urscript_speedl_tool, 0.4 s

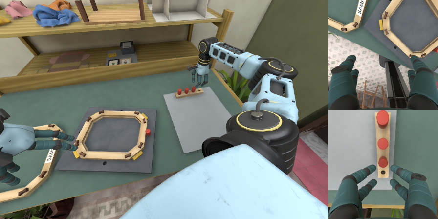R 210 469 582, 0 100 0, -25 0 97, 29, tips 19 -23 131, 19 23 131, -19 23 131, -19 -23 131. L -321 325 92, 0 100 0, 78 0 62, 112, tips 19 66 131, 19 -66 131, -19 -66 131, -19 66 131. Base. Head -39 52. Camera 1428, 0 79 62, 100 0 0

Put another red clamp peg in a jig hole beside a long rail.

speedl(in_tool([0.003, 0.000, 0.064, 0.00, 0.00, 0.00]), a=5) # right
rq_move(188) # right
set_thumb([0.000, 0.000, 0.000]) # right
set_index([0.000, 0.000, 0.000]) # right
set_middle([0.000, 0.000, 0.000]) # right
set_ring([0.000, 0.000, 0.000]) # right
speedl(in_tool([0.000, 0.000, 0.000, 0.00, 0.00, 0.00]), a=5) # left
rq_move(0) # left
set_thumb([0.000, 0.000, 0.000]) # left
set_index([0.000, 0.000, 0.000]) # left
set_middle([0.000, 0.000, 0.000]) # left
set_ring([0.000, 0.000, 0.000]) # left
set_base([0.000, 0.000, 0.000])
set_head([0.00, 0.00])
